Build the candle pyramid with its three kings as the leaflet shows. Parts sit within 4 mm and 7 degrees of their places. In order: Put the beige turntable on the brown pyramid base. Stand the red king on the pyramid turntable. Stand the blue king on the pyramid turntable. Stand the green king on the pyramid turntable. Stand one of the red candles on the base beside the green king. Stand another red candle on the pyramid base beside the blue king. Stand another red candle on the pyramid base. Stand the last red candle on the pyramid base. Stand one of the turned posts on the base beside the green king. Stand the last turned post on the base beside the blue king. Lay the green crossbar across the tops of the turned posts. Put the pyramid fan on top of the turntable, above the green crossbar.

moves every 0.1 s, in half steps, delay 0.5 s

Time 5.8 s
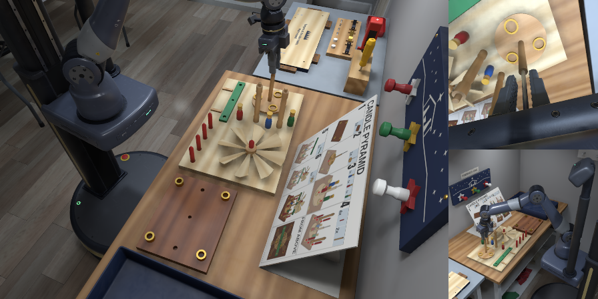C550 R539651461515598491552500586020e453564454

hold
hold
hold
R496496497
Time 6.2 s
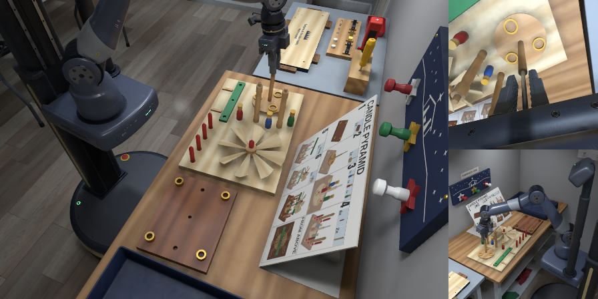C550 R539652461515598490552501586010e453564454

R496482499
R494466499
R481454503
R465450507
R456458507
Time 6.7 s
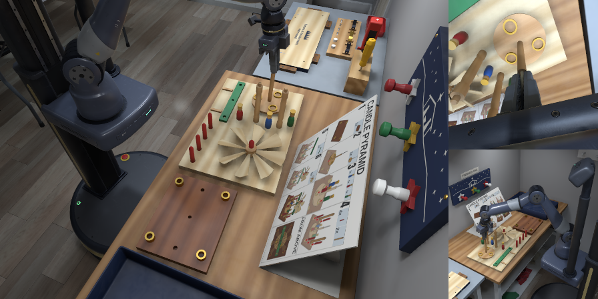C550 R539651461515598491552500586005e453564454

R459470504
R473484502
hold
hold
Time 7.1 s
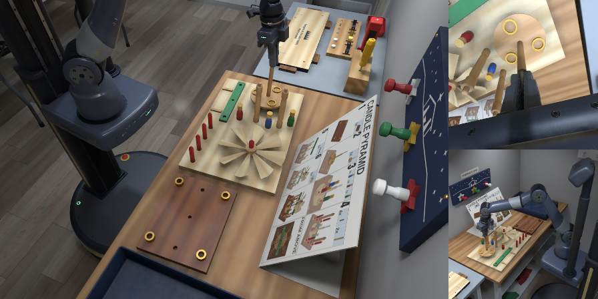C550 R536643462515598490552500586005e447560454

hold
R478486499
R456474499
R436464496
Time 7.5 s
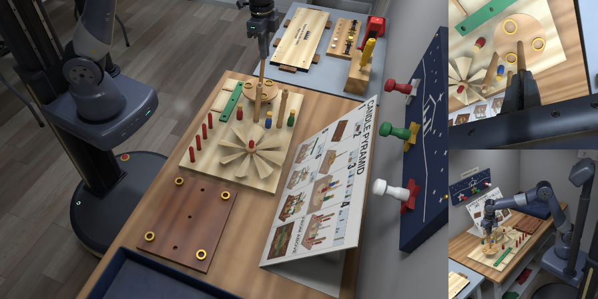C550 R530639463515598490552501586005e442556454

R425460486
R420458467
R421462447
R434472429
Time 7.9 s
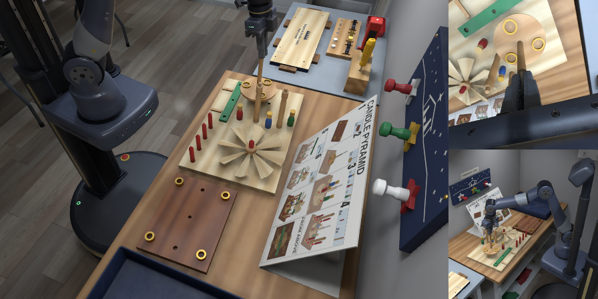C550 R526637463515598491552500586005e438554453

R449482413500500500500
R465490401
R476496397
R480496396
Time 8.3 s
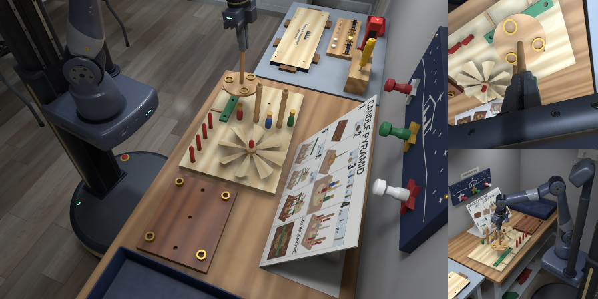C550 R509629456515598491552500586005e421547449

R482494398
R480490396
R476488397500500500500
R472490398
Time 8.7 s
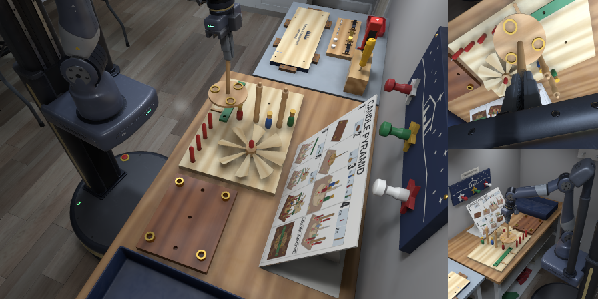C550 R501626436515598491551500586005e411544444

R469496400
R469506404
R467514402
R467520402
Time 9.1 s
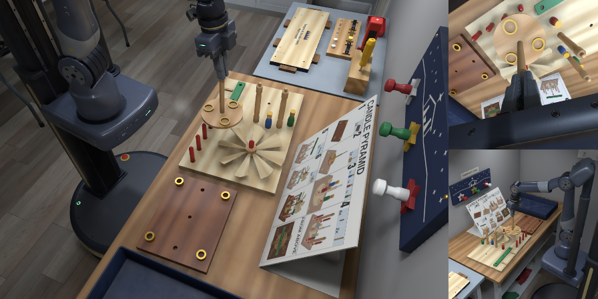C550 R496625413515599491551500586005e410544441

R469526404
R469532404
R471536404
R472538408
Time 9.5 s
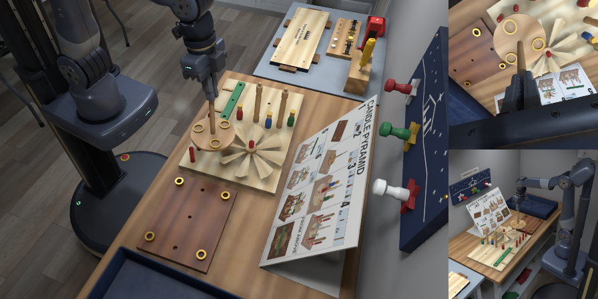C550 R489626392515598491551500586005e410545437

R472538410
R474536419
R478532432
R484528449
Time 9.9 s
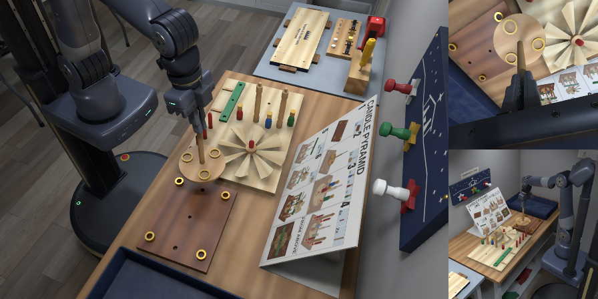C550 R483633371515599491551500586005e415547428

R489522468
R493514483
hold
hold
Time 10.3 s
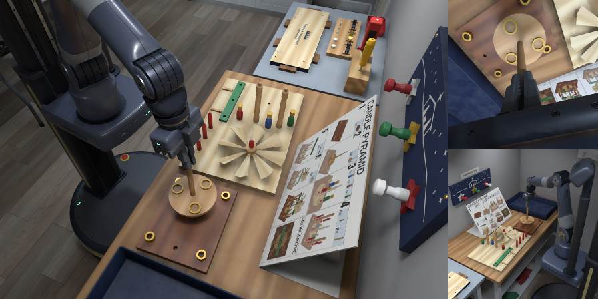C550 R478641353515599491551500586006e419551417

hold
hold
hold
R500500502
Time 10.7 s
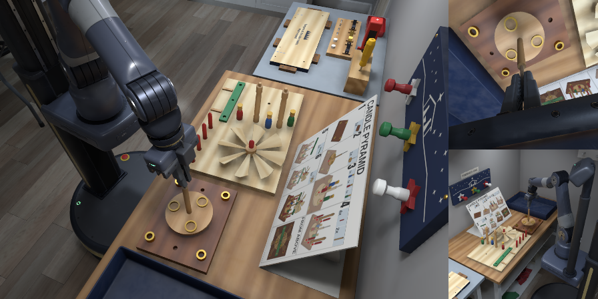C550 R476644348515599491551500586005e420552414

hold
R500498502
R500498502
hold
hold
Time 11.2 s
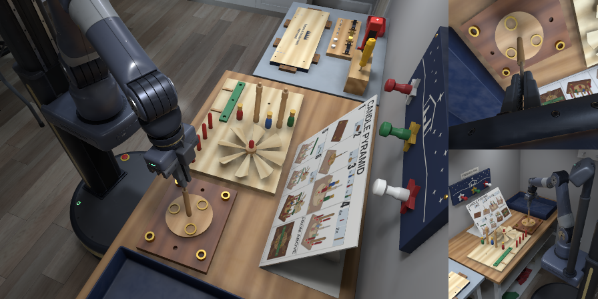C550 R477644348515598491551500586005e420552414

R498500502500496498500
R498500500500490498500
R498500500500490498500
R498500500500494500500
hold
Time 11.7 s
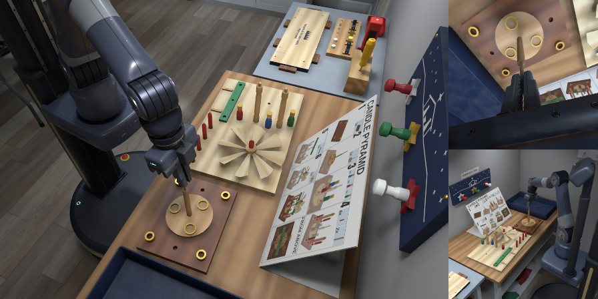C550 R477644349514599491551500586005e420552414

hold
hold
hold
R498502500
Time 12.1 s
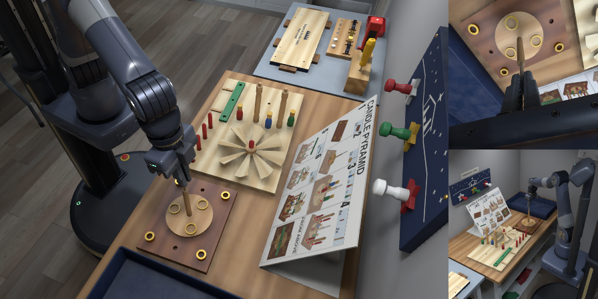C550 R476644349516598492546500589005e420552414

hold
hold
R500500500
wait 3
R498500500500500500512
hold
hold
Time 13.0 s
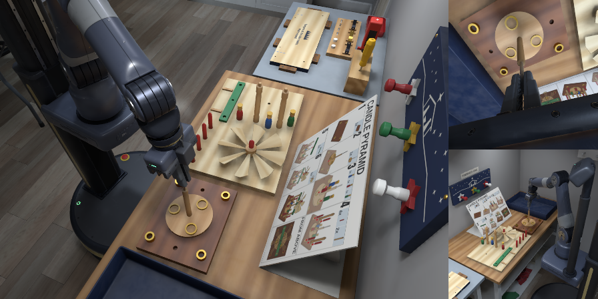C550 R476644349516598492546500589005e420552414

hold
R498490502
R495472503
R493452507
R491434517500500498500
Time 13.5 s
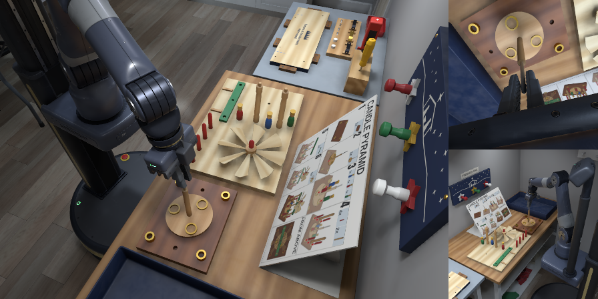C550 R476644348515598492546500589017e420552414

R496430536500498498515
R507452570498498498500
R517480594498498498500
R524500601
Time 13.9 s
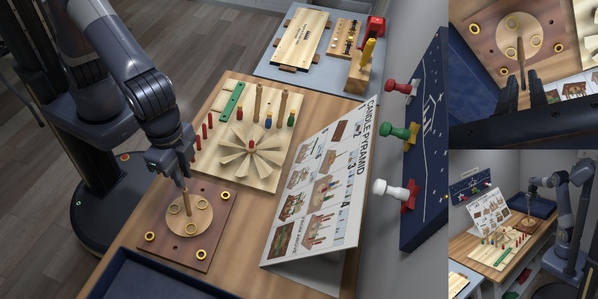C550 R476641349515598492546500589017e418551416

R531516598498498498500
R534530592499498496500
R535538589501498496500
R537546585501496496500
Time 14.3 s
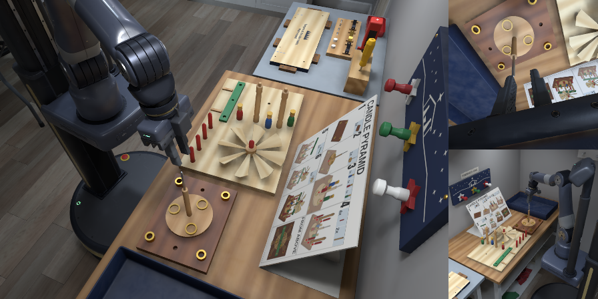C550 R477629363517598491545500589032e412546427

R537548583
R537550585498498498500
R537548587
R537546587500498498500
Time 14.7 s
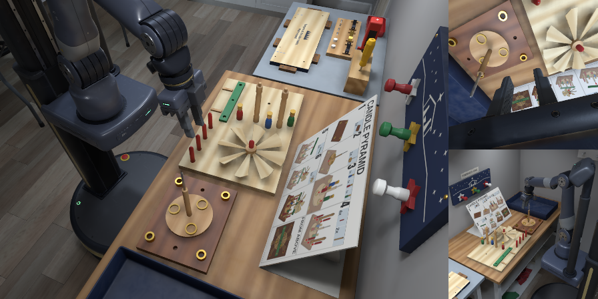C550 R484634381519598490544501590032e410545434

R535544587501498496500
R533542588
R533542588
R534544590500498498500
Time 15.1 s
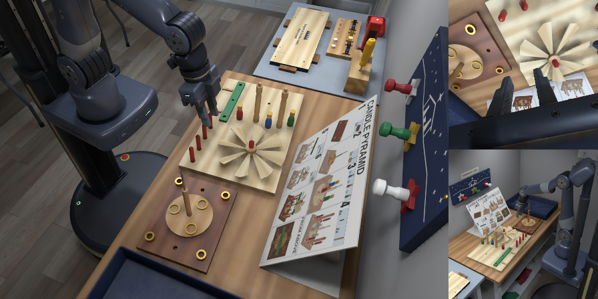C550 R492644399521597489542501591032e414545437

R533542586
R530538580
R524534567
R520530552500498498500
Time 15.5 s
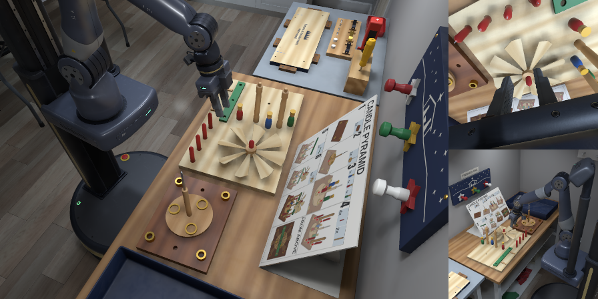C550 R500654419523597489542501591032e422547440

R513522532
R506510515
hold
hold
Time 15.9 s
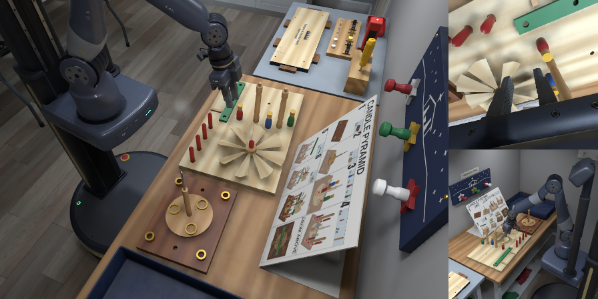C550 R507663437523597489541501591032e432551445

hold
hold
R498498498
hold
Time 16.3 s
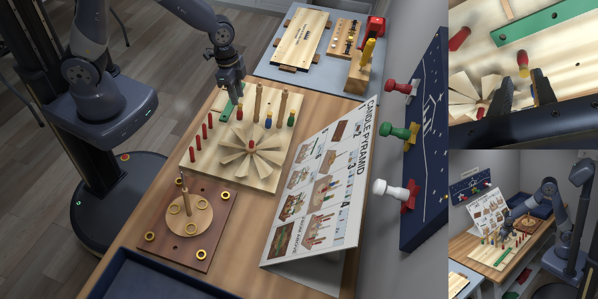C550 R510667443524596489540500592032e435552447

R498498498
R498498498
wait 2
R502514498
R507530497
R509536495
R509534495
R507526495
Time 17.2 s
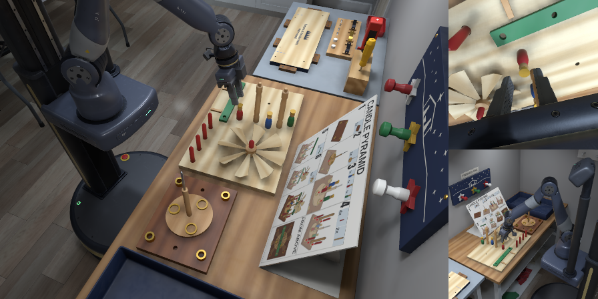C550 R510667443524596489540500592032e435552447

R503518496
R500508498
hold
hold
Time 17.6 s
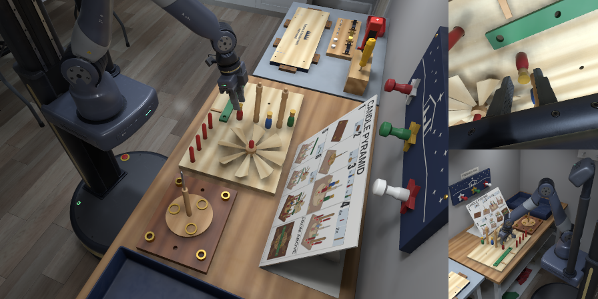C550 R512674443524597489540500592032e441555447

R498498500500500500477
hold
hold
hold
